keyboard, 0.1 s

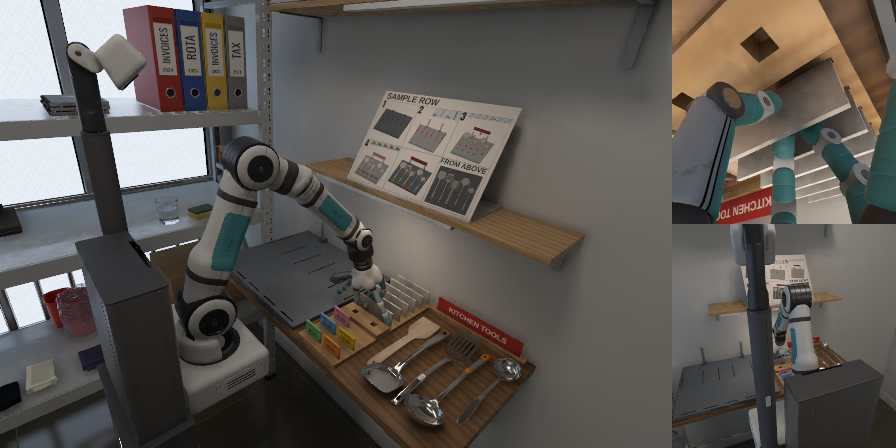R 154 708 983, 25 96 10, 73 -26 64, 18, tips 0 -17 147, 111 -36 131, 10 14 147, -10 14 147, -110 -35 132. Base. Camera 748, 2 41 91, 100 -6 0

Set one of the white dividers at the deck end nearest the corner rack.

-
